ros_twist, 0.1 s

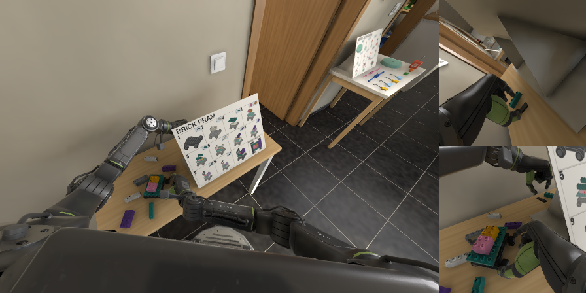R 310 267 789, -2 74 -68, 100 2 0, 54, tips 19 -1 124, 15 93 125, 6 44 73, -10 41 65, -22 40 59. L 566 215 837, 28 -16 -95, -39 88 -27, 19, tips 15 -23 124, 15 -71 126, 6 -43 75, -10 -40 66, -22 -39 60. Base. Camera 95 10 1423, 59 6 -81, 11 -99 0

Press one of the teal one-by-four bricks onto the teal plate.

right_twist: {linear: {x: 0.000, y: 0.000, z: 0.000}, angular: {x: 0.00, y: 0.00, z: 0.00}}
right_gripper: {position: 0.050}
right_thumb: {thumb_x: 0.000, thumb_y: 0.000, thumb_z: 0.000}
right_index: {index_x: 0.000, index_y: 0.000, index_z: 0.000}
right_middle: {middle_x: 0.000, middle_y: 0.000, middle_z: 0.000}
right_ring: {ring_x: 0.000, ring_y: 0.000, ring_z: 0.000}
right_little: {little_x: 0.000, little_y: 0.000, little_z: 0.000}
left_twist: {linear: {x: 0.192, y: -0.108, z: -0.022}, angular: {x: -0.02, y: 0.26, z: 0.45}}
left_gripper: {position: 0.019}
left_thumb: {thumb_x: 0.000, thumb_y: 0.000, thumb_z: 0.000}
left_index: {index_x: 0.000, index_y: 0.000, index_z: 0.000}
left_middle: {middle_x: 0.000, middle_y: 0.000, middle_z: 0.000}
left_ring: {ring_x: 0.000, ring_y: 0.000, ring_z: 0.000}
left_little: {little_x: 0.000, little_y: 0.000, little_z: 0.000}
cmd_vel: {linear: {x: 0.000, y: 0.000}, angular: {z: 0.00}}
